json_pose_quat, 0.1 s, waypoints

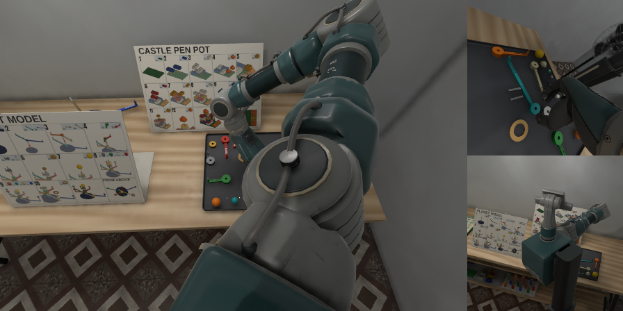R 202 -428 61, -1 0 -100, -95 30 1, 32, tips 15 23 124, 24 70 125, 6 70 125, -10 40 66, -21 39 60. Base. Head -62 58. Camera 84 -67 696, 25 -47 -85, -88 -47 0
{"arm": {"position": [0.202, -0.428, 0.061], "rotation": [0.004, 0.592, -0.806, -0.005], "gripper": 0.032, "thumb": [0.015, 0.023, 0.124], "index": [0.024, 0.070, 0.125], "middle": [0.006, 0.070, 0.125], "ring": [-0.010, 0.040, 0.066], "little": [-0.021, 0.039, 0.060]}, "base": [0.000, 0.000, 0.000], "head": [-1.083, 1.010]}

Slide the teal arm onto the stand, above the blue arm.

{"arm": {"position": [0.201, -0.429, 0.034], "rotation": [0.005, 0.586, -0.810, -0.004]}, "base": [0.001, 0.000, 0.000], "head": [-1.078, 1.010]}
